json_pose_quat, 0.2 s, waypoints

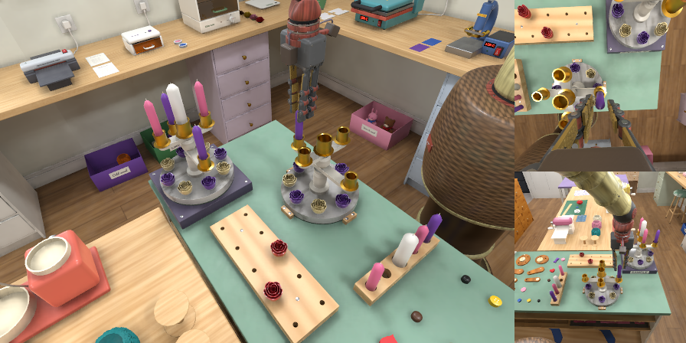R 570 188 234, 1 0 -100, 78 -63 0, 31. Camera 468 812 639, 25 -67 -70, -96 -28 -7
{"arm": {"position": [0.570, 0.188, 0.234], "rotation": [0.001, 0.902, 0.432, 0.004], "gripper": 0.031}}

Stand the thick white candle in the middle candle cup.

{"arm": {"position": [0.569, 0.190, 0.259], "rotation": [0.000, 0.902, 0.432, 0.002], "gripper": 0.045}}
